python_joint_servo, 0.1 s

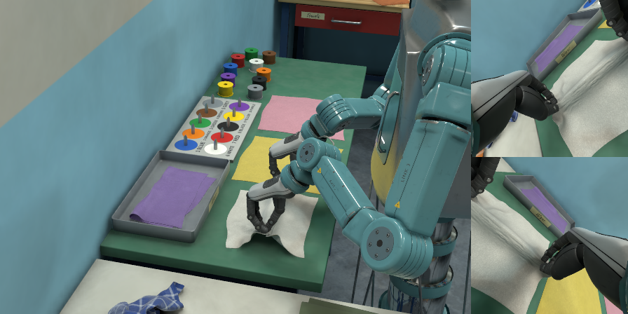R joints 12 12 -56 116 -20 -93 58, 350 -51 49, 1 -3 -100, 100 -10 1, 0, tips 15 35 123, 21 50 123, 3 46 125. L joints 15 35 -52 124 -1 -80 54, 368 141 49, 1 3 -100, -100 9 -1, 0, tips 17 -39 123, 21 -53 125, 4 -42 123. Torso joints 389. Base. Camera 229 1361 917, 15 -86 -49, -98 -18 2
right.servo_j([0.209, 0.215, -0.971, 2.030, -0.357, -1.629, 1.013])
right.gripper.move(0.000)
right.move_thumb(0.015, 0.035, 0.123)
right.move_index(0.021, 0.050, 0.123)
right.move_middle(0.003, 0.046, 0.125)
left.servo_j([0.265, 0.607, -0.902, 2.163, -0.013, -1.392, 0.944])
left.gripper.move(0.000)
left.move_thumb(0.017, -0.039, 0.123)
left.move_index(0.021, -0.053, 0.125)
left.move_middle(0.004, -0.042, 0.123)
torso.move(0.389)
base.move(0.000, 0.000, 0.000)

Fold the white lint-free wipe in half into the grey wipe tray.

right.servo_j([0.220, 0.208, -0.961, 2.083, -0.353, -1.680, 0.985])
right.move_thumb(0.017, 0.050, 0.118)
right.move_index(0.020, 0.043, 0.121)
right.move_middle(0.005, 0.042, 0.122)
left.servo_j([0.280, 0.611, -0.883, 2.217, 0.013, -1.446, 0.931])
left.move_thumb(0.017, -0.052, 0.118)
left.move_index(0.020, -0.044, 0.121)
left.move_middle(0.005, -0.042, 0.122)
